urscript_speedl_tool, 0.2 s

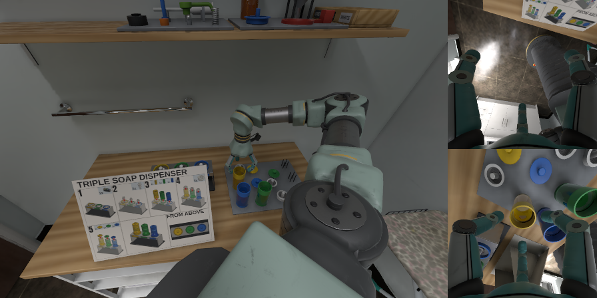R 68 540 500, 0 100 0, 12 0 -99, 71, tips 0 -44 146, 38 22 146, -38 22 147. L -401 210 69, 0 100 0, 65 0 76, 142, tips 0 82 147, 71 -41 147, -71 -41 147. Base. Head -50 41. Camera 692, 0 66 75, 100 0 0

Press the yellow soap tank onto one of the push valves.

speedl(in_tool([0.000, 0.000, 0.002, 0.00, 0.00, 0.00]), a=5) # right
rq_move(127) # right
set_thumb([0.000, 0.000, 0.000]) # right
set_index([0.000, 0.000, 0.000]) # right
set_middle([0.000, 0.000, 0.000]) # right
speedl(in_tool([0.000, 0.000, 0.000, 0.00, 0.00, 0.00]), a=5) # left
rq_move(0) # left
set_thumb([0.000, 0.000, 0.000]) # left
set_index([0.000, 0.000, 0.000]) # left
set_middle([0.000, 0.000, 0.000]) # left
set_base([0.000, 0.000, 0.00])
set_head([0.00, 0.00])
